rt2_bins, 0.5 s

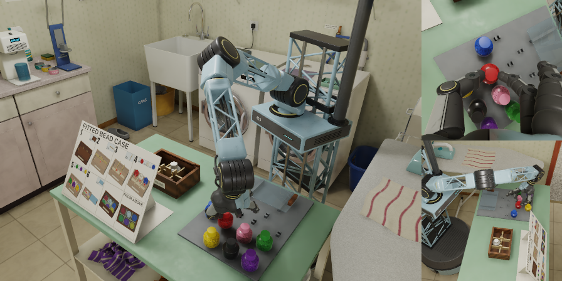R 624 356 912, -21 -42 -88, -97 16 15, 25, tips 0 -25 175, 30 102 174, 0 22 177, -30 95 176. Camera 1099 1036 1670, -45 -74 -51, -86 51 1

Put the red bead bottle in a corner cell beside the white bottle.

0 135 69 178 127 131 124 239 128 128 128 128 126 129 128 128 128 128 128 128
